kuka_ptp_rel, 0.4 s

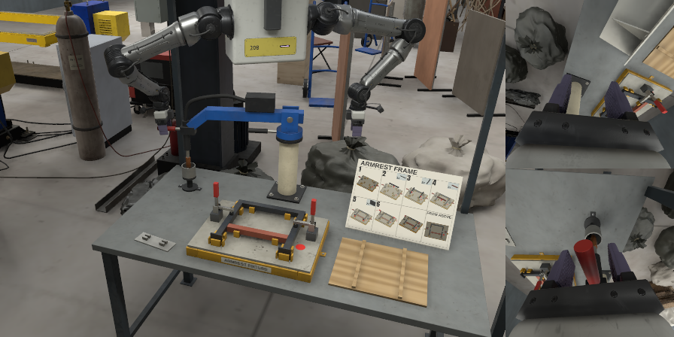R joints -10 72 -121 106 -58 -52 72, -200 -423 309, 3 8 -100, -95 32 0, 56. L joints 41 84 -117 133 18 -51 -28, 122 387 361, 1 3 -100, 95 -32 0, 56. Torso joints 750. Base. Camera 1858 -485 1157, -86 20 -46, 23 97 0

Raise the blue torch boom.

R: PTP_REL {A1 -0.09, A2 -0.11, A3 0.03, A4 0.16, A5 0.37, A6 -0.39, A7 -0.45}
R: GRIP(6.2)
